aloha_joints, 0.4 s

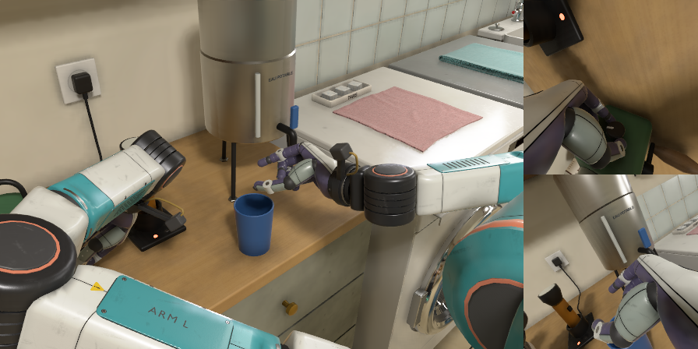R joints 115 3 -90 107 -155 56 -24, 490 313 169, 6 93 -36, 99 -2 11, 26, tips 15 17 122, 15 78 123, 7 37 87, -8 31 78, -18 32 70. L joints 15 113 -9 107 75 -97 0, 356 602 60, -68 59 -43, -66 -26 70, 10, tips 15 -25 122, 15 -65 122, 7 -36 87, -8 -32 78, -18 -33 70. Torso joints 197. Camera -166 275 581, 84 5 -53, 6 -100 0
[0.270, 1.973, -0.153, 1.871, 1.310, -1.685, -0.006, 0.11, 0.015, -0.025, 0.122, 0.015, -0.065, 0.122, 0.007, -0.036, 0.087, -0.008, -0.032, 0.078, -0.018, -0.033, 0.070, 1.999, 0.054, -1.562, 1.875, -2.704, 0.974, -0.417, 0.28, 0.015, 0.017, 0.122, 0.015, 0.078, 0.123, 0.007, 0.037, 0.087, -0.008, 0.031, 0.078, -0.018, 0.032, 0.070, 0.197]

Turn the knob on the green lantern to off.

[0.550, 1.996, -0.405, 2.046, 1.150, -1.562, 0.207, 0.00, 0.016, -0.031, 0.120, 0.016, -0.059, 0.122, 0.007, -0.033, 0.080, -0.008, -0.030, 0.071, -0.017, -0.031, 0.065, 1.999, 0.053, -1.562, 1.875, -2.704, 0.975, -0.417, 0.28, 0.015, 0.017, 0.122, 0.015, 0.078, 0.123, 0.007, 0.036, 0.087, -0.009, 0.031, 0.078, -0.018, 0.032, 0.071, 0.197]
